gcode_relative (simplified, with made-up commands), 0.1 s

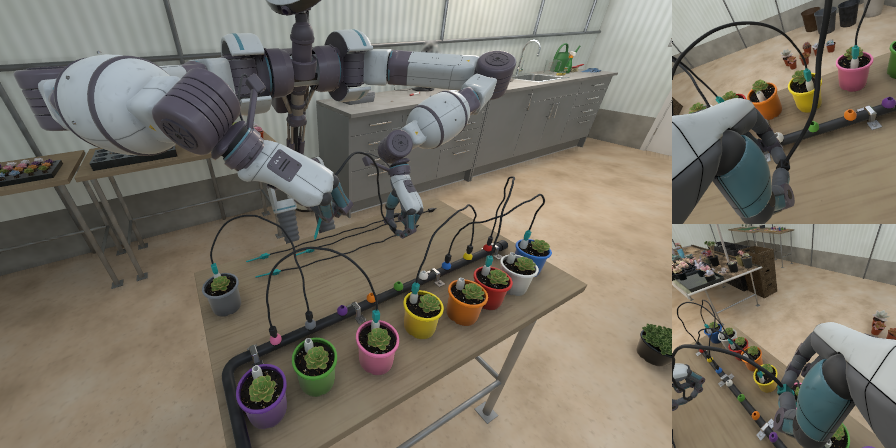R 707 -232 360, -35 42 -84, 87 48 -12, 0, tips 23 44 133, 28 72 136, 9 56 78. L 559 63 121, -5 -22 -97, -99 -13 8, 0, tips 23 -44 133, 27 -72 136, 9 -56 78. Base. Camera 1145 -427 637, -75 37 -54, 46 89 -3

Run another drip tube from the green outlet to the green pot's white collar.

T1 G91 G1 X13.5 Y-17.1 Z-1.8 A1.3 B0.5 C0.5 S0.0
T2 G91 G1 X11.8 Y-9.1 Z-0.2 A-2.8 B-0.5 C-0.5 S0.0
